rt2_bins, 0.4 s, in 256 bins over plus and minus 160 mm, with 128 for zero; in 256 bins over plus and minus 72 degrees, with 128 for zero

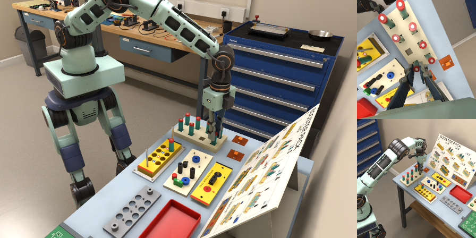R 586 240 916, 1 1 -100, -1 100 1, 17. Base. Camera 1076 -355 1488, -63 54 -56, 64 77 3

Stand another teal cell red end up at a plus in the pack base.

0 127 126 143 128 128 128 239 128 128 128
